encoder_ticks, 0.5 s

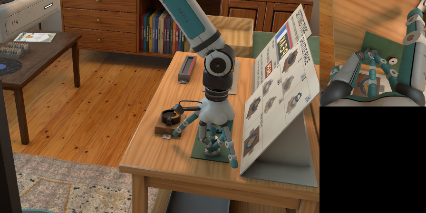R joints 0 70 71 0 39 -58, 693 6 28, 0 0 -100, 52 85 0, 0, tips 0 -6 145, 103 -34 137, 6 7 147, -5 6 147, -103 -34 137. Torso joints 862. Camera 783 -991 661, -21 86 -46, 97 25 3
2043,2841,2857,2050,2493,1386,0,0,-6,145,103,-34,137,6,7,147,-5,6,147,-103,-34,137,862

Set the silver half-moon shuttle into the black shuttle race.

2032,2768,2941,2049,2471,1546,0,0,1,141,92,-30,144,-1,-2,141,1,-2,140,-92,-30,144,862
